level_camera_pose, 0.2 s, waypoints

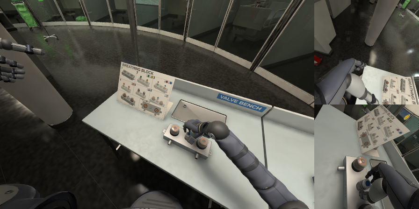R 172 576 310, 2 100 -1, -41 1 91, 25, tips 15 19 125, 15 75 125, 6 43 74, -10 40 66, -22 39 59. L -364 151 311, 35 65 67, 90 -43 -6, 96, tips 15 12 123, 21 -106 124, 4 -106 125, -13 -107 122, -28 -104 102. Base. Camera 659, 0 73 68, 100 0 0
R543644327502600499459501591025t500500500i500500500m500500500r500500500l500500500 L409538328535565567590457494096t500500500i500500500m500500500r500500500l500500500 B500500500

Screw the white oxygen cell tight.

R543644327501600500423501564025t499499500
